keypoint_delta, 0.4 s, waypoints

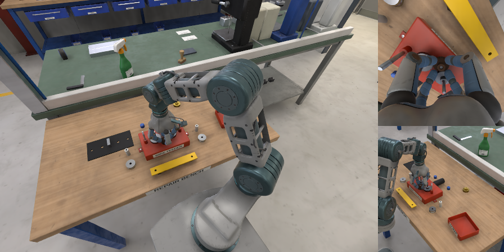R -109 616 453, 0 100 0, -92 0 -40, 32, tips 0 -25 157, 26 0 158, 0 25 157, -26 0 157. Base. Camera 687, 0 76 65, 100 0 0

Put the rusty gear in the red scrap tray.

R500501500492500497506500503t500504500i495500500m500496500r504500500 B501500500
